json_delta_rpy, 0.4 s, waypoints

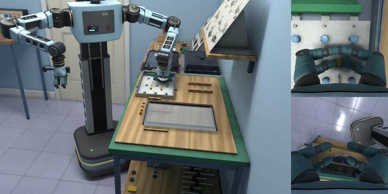R 372 -290 110, -1 -1 -100, -97 26 0, 28, tips 19 -22 109, 19 22 109, -19 23 109, -19 -23 109. L 319 359 23, -36 21 -91, 50 87 0, 0, tips 19 9 106, 19 -6 104, -19 -12 108, -19 12 108. Base. Camera 1775 -388 777, -81 35 -47, 38 92 2

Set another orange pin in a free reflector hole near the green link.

{"right": {"position": {"x": -0.1, "y": 0.0, "z": 0.0}, "rotation": {"roll": 0.0, "pitch": -0.1, "yaw": 0.0}, "grip": 0.26, "thumb": {"thumb_x": 0.0, "thumb_y": 0.0, "thumb_z": -0.1}, "index": {"index_x": 0.0, "index_y": -0.3, "index_z": -0.2}, "middle": {"middle_x": 0.0, "middle_y": 0.5, "middle_z": 0.6}, "ring": {"ring_x": 0.0, "ring_y": 0.1, "ring_z": 0.0}}, "left": {"position": {"x": 0.6, "y": -1.0, "z": -2.1}, "rotation": {"roll": 0.0, "pitch": -0.1, "yaw": 0.0}, "thumb": {"thumb_x": 0.0, "thumb_y": -0.1, "thumb_z": -0.5}, "index": {"index_x": 0.0, "index_y": 0.1, "index_z": -0.2}, "middle": {"middle_x": 0.0, "middle_y": 6.0, "middle_z": -4.0}, "ring": {"ring_x": 0.0, "ring_y": -5.8, "ring_z": -4.4}}}
